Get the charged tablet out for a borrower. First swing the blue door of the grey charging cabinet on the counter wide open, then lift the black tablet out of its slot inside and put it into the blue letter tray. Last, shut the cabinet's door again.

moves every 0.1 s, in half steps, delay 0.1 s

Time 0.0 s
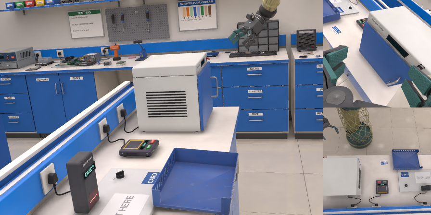C516 R588569753427564477462491592112e644460671

hold
R495498503494508499500
R483496510483518496500
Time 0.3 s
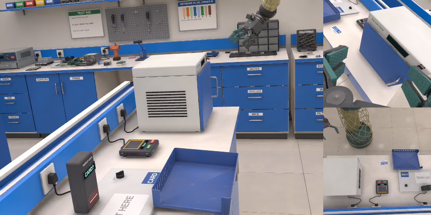C516 R588569753427564477463491592112e644460671

R469494517468534494500
R457494524457550491500
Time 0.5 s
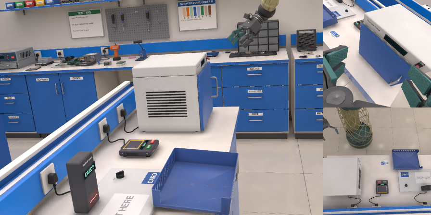C516 R584568755426563479476504597112e644459673

R448494524447560491500
R447494524443566490490
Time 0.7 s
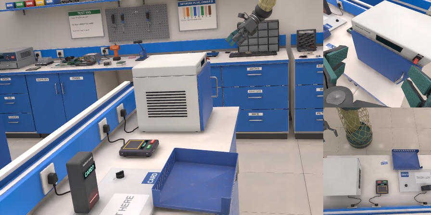C516 R580568757424563482492518598112e644458674

R449498522442570491500
R450504518442570493481
